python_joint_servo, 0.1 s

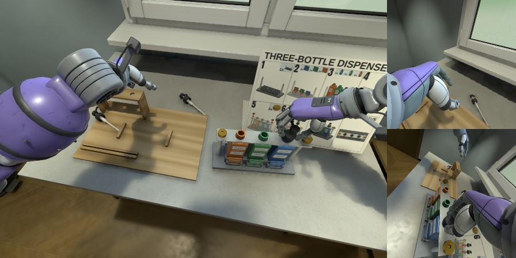R joints 109 75 -105 110 107 -42 -41, 436 -250 167, 0 0 -100, 45 89 0, 25, tips 15 27 124, 24 66 126, 6 67 125, -10 42 56. L joints 58 43 -39 126 17 -87 108, 540 156 244, 44 -45 -78, -71 -70 0, 26, tips 15 -18 125, 15 -75 125, 6 -43 74, -10 -40 66. Torso joints 456. Base. Head 3 54. Camera 148 4 572, 58 3 -81, 5 -100 0
right.servo_j([1.909, 1.313, -1.827, 1.918, 1.871, -0.733, -0.720])
right.gripper.move(0.025)
right.move_thumb(0.015, 0.027, 0.124)
right.move_index(0.024, 0.066, 0.126)
right.move_middle(0.006, 0.067, 0.125)
right.move_ring(-0.010, 0.042, 0.056)
left.servo_j([1.010, 0.759, -0.689, 2.201, 0.292, -1.515, 1.884])
left.gripper.move(0.026)
left.move_thumb(0.015, -0.018, 0.125)
left.move_index(0.015, -0.075, 0.125)
left.move_middle(0.006, -0.043, 0.074)
left.move_ring(-0.010, -0.040, 0.066)
torso.move(0.456)
base.move(0.000, 0.000, 0.000)
head.move(0.051, 0.948)

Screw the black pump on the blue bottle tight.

right.servo_j([1.906, 1.317, -1.832, 1.928, 1.842, -0.713, -0.676])
right.gripper.move(0.010)
right.move_thumb(0.016, 0.042, 0.120)
right.move_index(0.023, 0.059, 0.124)
right.move_middle(0.006, 0.060, 0.123)
left.gripper.move(0.027)
head.move(0.049, 0.946)
